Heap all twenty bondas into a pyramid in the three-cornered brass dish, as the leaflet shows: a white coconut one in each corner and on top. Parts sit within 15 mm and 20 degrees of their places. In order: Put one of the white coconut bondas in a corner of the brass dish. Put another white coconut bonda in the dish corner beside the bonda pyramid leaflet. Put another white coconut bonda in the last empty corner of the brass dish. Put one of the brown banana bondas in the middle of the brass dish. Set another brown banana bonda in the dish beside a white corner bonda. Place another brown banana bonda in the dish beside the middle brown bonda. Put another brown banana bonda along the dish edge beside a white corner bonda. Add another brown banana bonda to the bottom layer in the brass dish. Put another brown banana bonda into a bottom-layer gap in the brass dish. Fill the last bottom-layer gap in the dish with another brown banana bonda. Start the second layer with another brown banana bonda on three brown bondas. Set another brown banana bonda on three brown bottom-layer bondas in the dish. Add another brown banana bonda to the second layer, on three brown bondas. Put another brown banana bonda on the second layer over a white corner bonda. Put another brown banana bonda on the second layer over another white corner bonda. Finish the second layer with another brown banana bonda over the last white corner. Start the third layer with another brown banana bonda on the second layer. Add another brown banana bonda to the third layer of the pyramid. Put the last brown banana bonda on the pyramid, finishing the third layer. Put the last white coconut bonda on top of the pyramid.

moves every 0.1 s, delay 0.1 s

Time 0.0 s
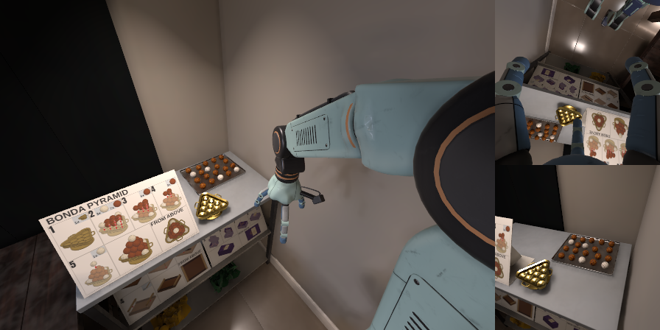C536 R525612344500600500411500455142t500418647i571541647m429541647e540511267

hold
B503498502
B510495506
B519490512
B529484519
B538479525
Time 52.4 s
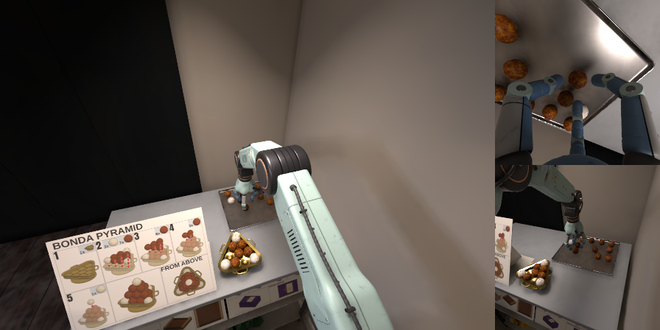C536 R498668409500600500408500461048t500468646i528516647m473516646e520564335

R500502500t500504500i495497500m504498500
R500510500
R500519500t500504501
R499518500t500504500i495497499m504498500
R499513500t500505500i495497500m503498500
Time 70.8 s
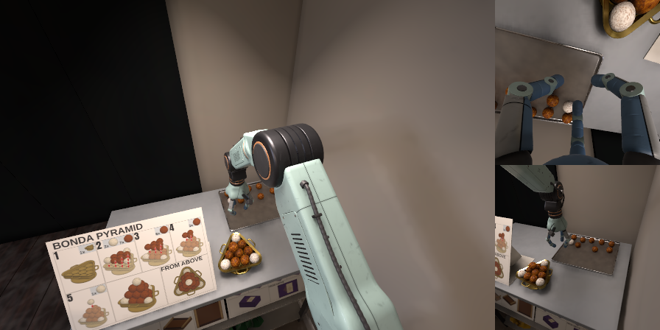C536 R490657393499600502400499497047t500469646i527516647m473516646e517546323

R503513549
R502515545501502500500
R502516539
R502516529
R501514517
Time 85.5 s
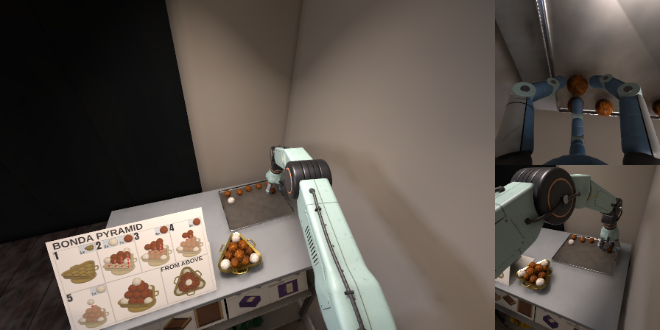C536 R535674437499598518401496515039t500473646i524514646m477513647e539580345

Ri497498500m505497500
Rt500499500i496497500m501500499
Rt500502499i497498499m504498498
Rt500506498i494496497m508495496
R500499500t500505498i497498498m506497498
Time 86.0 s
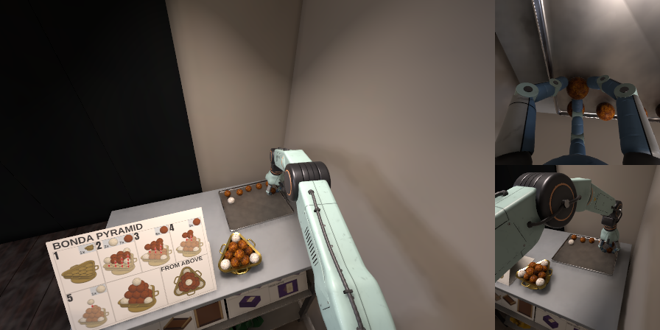C536 R535675437499598518401496515032t500475647i521512647m480512647e539582346

R500494500i497498498
R499488498
R493484488499500500500t500503499i496498498m504497498
R486481477
R481481466499501500500
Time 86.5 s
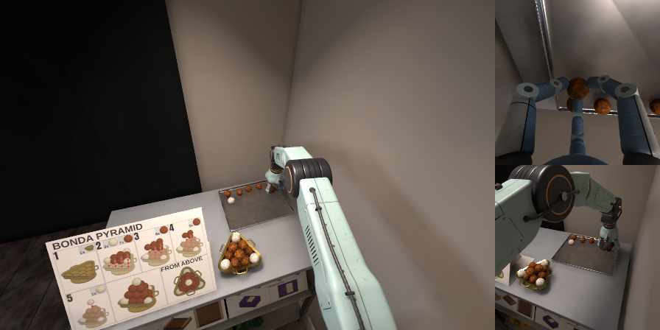C536 R534671435499598517401496515031t500477646i521512646m481511646e538576344

R477482458497502500500
R475485455496503500500t500504499i495498499m505497498
R474487454496503500500m506497498
R474489454496503500500t500505498i494497498
R474490453495503500500m506496498
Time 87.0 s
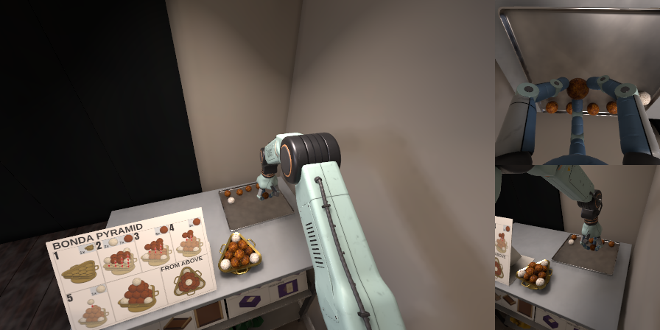C536 R521662413499599514402497519030t500477646i520512646m481511646e531553332

R474490453495503500500
R474491455495503500500t500504499i494496498
R473492454495503500500
R473493454496503500500
R474493454496503500500
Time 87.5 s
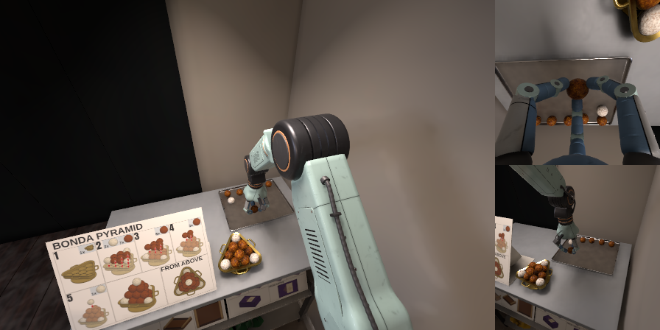C536 R505657384500600506403498526029t500477646i520512646m481510646e523537316

R474495454496503500500
R476498458496502500500
R478500463497502500500
R483504471m507498497
R488509479t500503499i496497498m506499498
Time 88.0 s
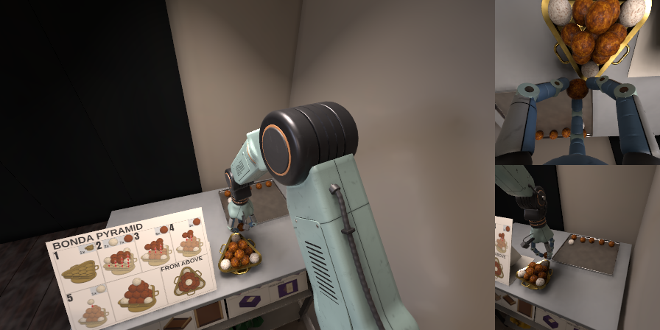C536 R493655363500600501405500530029t500478646i520512646m481510646e519531308

R494512489t500502499i497498498m504499498
R498511497
R500507500
R500502500m503498499
hold
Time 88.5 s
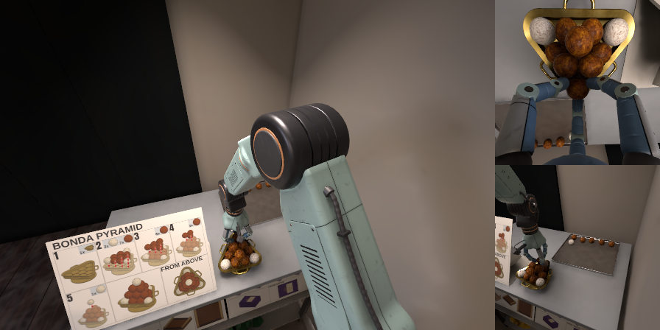C536 R490660357500600500405500530029t500477646i520512646m481511646e517532307

hold
hold
R500501501t500502499i498499499m503499499
Rt500501500i499500500m501500500
R500501501t500498500i501501500m499501500
